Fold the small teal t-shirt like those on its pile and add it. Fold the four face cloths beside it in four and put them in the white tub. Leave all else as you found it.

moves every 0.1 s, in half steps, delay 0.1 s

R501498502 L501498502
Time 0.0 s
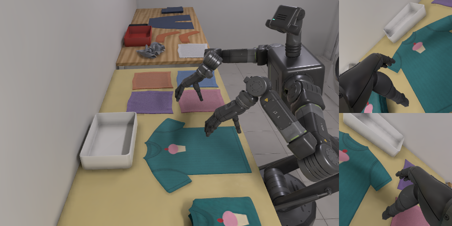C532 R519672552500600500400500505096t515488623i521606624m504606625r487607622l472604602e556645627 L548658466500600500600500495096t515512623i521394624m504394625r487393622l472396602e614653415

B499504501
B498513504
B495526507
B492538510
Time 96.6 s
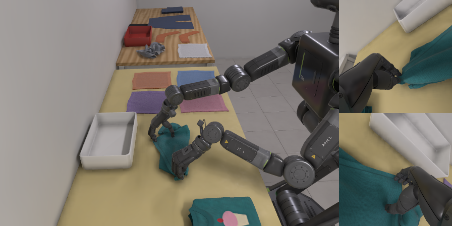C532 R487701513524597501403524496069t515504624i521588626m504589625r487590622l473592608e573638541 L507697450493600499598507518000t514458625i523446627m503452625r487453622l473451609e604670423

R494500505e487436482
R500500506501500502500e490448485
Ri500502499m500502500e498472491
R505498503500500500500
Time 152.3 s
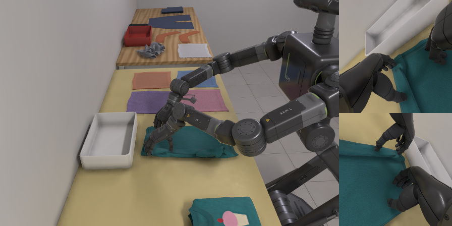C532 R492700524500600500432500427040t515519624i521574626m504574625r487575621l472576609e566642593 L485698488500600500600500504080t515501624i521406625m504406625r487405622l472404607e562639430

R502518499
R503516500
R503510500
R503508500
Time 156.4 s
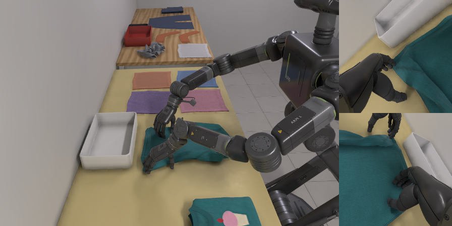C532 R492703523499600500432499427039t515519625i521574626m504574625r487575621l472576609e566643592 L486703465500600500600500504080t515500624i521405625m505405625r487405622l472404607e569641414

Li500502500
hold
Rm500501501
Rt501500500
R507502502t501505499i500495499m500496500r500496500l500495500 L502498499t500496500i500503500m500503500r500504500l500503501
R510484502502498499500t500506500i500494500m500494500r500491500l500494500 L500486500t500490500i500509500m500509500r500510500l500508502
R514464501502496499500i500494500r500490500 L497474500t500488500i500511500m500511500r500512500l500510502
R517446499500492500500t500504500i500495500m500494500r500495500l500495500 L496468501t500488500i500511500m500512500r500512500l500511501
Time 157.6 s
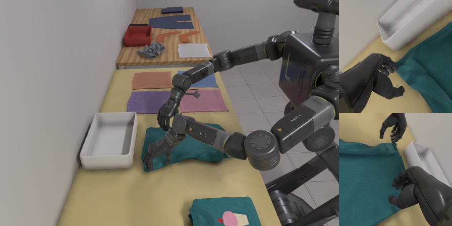C532 R496694523500600501437500422022t515527625i521565626m504565626r487565621l472567609e567640597 L485697465501600500600499504048t515484624i521421626m504422626r487423622l472421609e568639413

R569474454499478498500t499500500r500500501 L492488499t500491500i500506500m500506500r500505500l500505500
R578476447500480500500t500498501r500501500 L492490499t500497500i500504500m500504500r500503500l500503500
R580480442500480500500e496496495 L493490498t500497500
R580484440502478499500 L493492498t500496499i500504499m500503499
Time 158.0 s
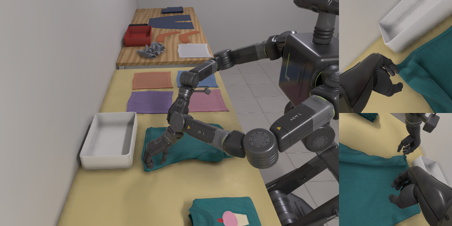C532 R510688514500600500451500413018t515530624i521563626m504563626r487564622l472566609e567639599 L482695464501600500600499504025t515473624i521433626m504433626r487433622l472431609e567638414

R577486437502478499500 L492494497t500498500i500501500m500500499
R573490438499478498500 L492496497
R567496440499480498500 L492496497m500499500
R561502440500480500500 L492496499
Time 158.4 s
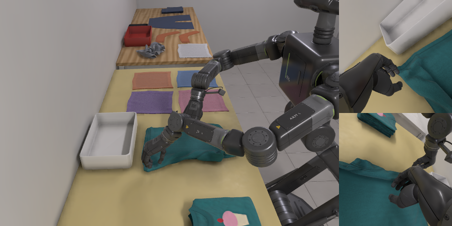C532 R524685504500600501462501407018t515530625i521563626m504563626r487563622l472566609e566639595 L481694464501600500600499504020t515471624i521436625m504435625r487434622l472432609e567637415

R554508440500480500500 L492498499
R551516440500480500500 L493500498
R549524440500482500500 L493502498
R541526444500484500500 L493502498
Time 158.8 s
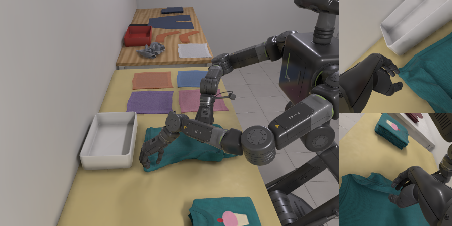C532 R537687490500600501478501403018t515530625i521563626m504563626r487563622l472566609e564642588 L479694463501600500600499504022t515472624i521435626m504434625r487434622l472432609e566637417

R534526450499486498500 L493502498
R526522459497488500500 L494502500
R518516472498492501500
R510508487
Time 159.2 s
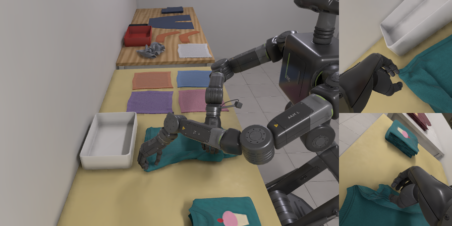C532 R544692480500600500487500401018t515530625i521563626m504563626r487563622l472566609e563646579 L477695463501600500600499504022t515472624i521435626m504434625r487434622l472432609e565637418

R505502496500498500500
hold
hold
hold
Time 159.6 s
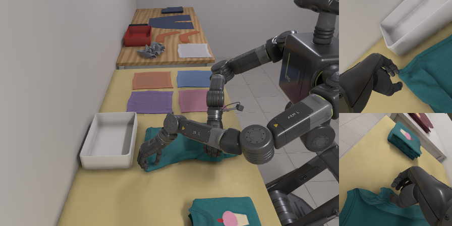C532 R545694478500600501490501401018t515530625i521563626m504563626r487563622l472566609e563647578 L477695463501600500600499504022t515472624i521435626m504434625r487434622l472432609e565637418

hold
L501498502
R501496504
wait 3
R502500499 L500498503500496500500
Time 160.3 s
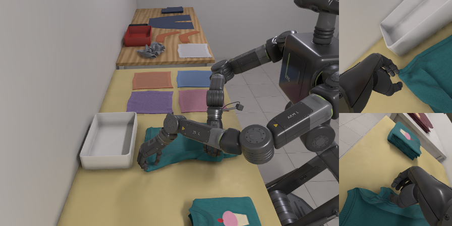C532 R545694478500600500490500401018t515530625i521563626m504563626r487563622l472566609e563647578 L477696463501600500600499504022t515472624i521435626m504434625r487434622l472432609e565637418

R502500496 L497498503501490502500
R503500495500498500500 L495498504500486503500
R503500492 L497500503498482501500
R503500492500496500500 L497502503500480500500
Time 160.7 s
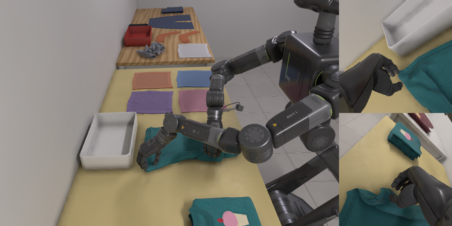C532 R545694477500600500490500400018t515530625i521563626m504563626r487563622l472566609e563647577 L476696464500600500599500511022t515472624i521435626m504434625r487434622l472432609e565637420

R502502493 L496504501500478500500
R502502496498496501500 L497504503500478500500
R503504497 L498506501498478501500
R504508499500498500500e497498497 L501506502498482501500e493498516
